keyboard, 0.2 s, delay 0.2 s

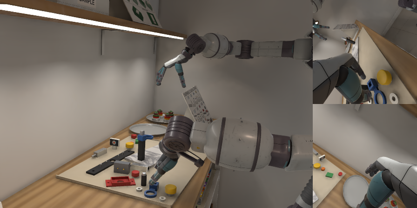R 91 198 1620, 0 100 0, -95 0 30, 119, tips 21 -14 152, 30 130 154, 6 130 155. L 21 451 975, -49 86 14, -27 0 -96, 22, tips 21 -29 153, 22 -87 155, 9 -54 93. Base. Camera 1327, 1 19 98, 100 -5 0

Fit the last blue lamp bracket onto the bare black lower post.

L> f7 x7 thumb 0 -2 0 index 1 3 0
